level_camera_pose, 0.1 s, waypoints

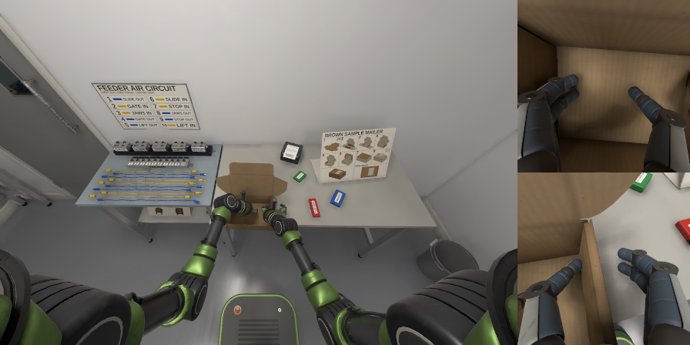R 90 897 468, 22 66 71, 97 -13 -18, 50, tips 0 -39 145, 12 28 146, -12 28 147. L -74 914 453, -2 94 33, 100 4 -5, 71, tips 0 45 146, 12 -44 147, -12 -43 147. Base. Head 0 52. Camera 1736, 0 79 62, 100 0 0
R523724367522566571597487482050t500500500i500500500m500500500 L482729363498594533600504495071t500500500i500500500m500500500 B500500500 E500500

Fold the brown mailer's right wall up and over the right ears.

R523725367522567571598487482046t500501501i500498500m500496500 L481732363496595532600506495080t500506500m500492501
